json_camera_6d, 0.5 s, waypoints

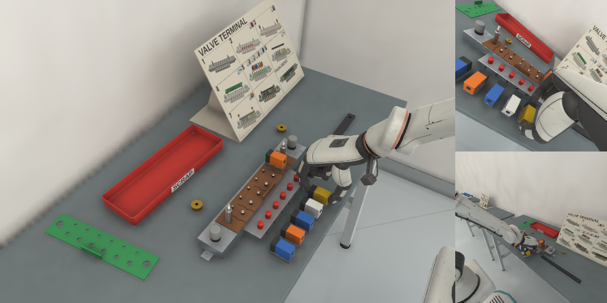R 234 104 1097, 1 72 69, -82 -39 41, 28, tips 21 33 176, 22 100 178, 9 64 90, -15 60 80, -31 59 72. Base. Camera 1695, -1 -72 -69
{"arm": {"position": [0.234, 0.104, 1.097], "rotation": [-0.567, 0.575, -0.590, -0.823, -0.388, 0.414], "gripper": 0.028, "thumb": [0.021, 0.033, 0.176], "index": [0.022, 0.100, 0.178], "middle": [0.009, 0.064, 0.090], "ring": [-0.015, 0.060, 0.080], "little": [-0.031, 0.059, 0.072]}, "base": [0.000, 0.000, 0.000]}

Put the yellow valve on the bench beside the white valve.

{"arm": {"position": [0.234, 0.103, 1.097], "rotation": [-0.568, 0.576, -0.588, -0.823, -0.390, 0.413], "gripper": 0.035, "thumb": [0.021, 0.025, 0.176], "index": [0.022, 0.107, 0.178], "middle": [0.009, 0.063, 0.093], "ring": [-0.015, 0.060, 0.080], "little": [-0.030, 0.058, 0.074]}, "base": [0.000, 0.000, 0.000]}
